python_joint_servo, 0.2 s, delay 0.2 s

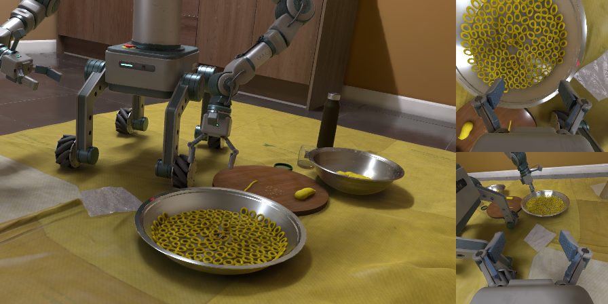R joints 17 25 -3 87 98 -80 76, 374 -175 312, 4 95 -31, 100 -6 -7, 96. L joints 31 46 -50 90 14 -42 -126, 413 319 164, 32 1 -95, 3 -100 0, 96. Torso joints 10. Base. Camera 1564 572 600, -93 -17 -31, -21 97 11
right.servo_j([0.298, 0.436, -0.059, 1.518, 1.714, -1.392, 1.320])
right.gripper.move(0.096)
left.servo_j([0.545, 0.805, -0.869, 1.565, 0.247, -0.728, -2.200])
left.gripper.move(0.096)
torso.move(0.010)
base.move(0.000, 0.000, 0.000)

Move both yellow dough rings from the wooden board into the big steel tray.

finish()
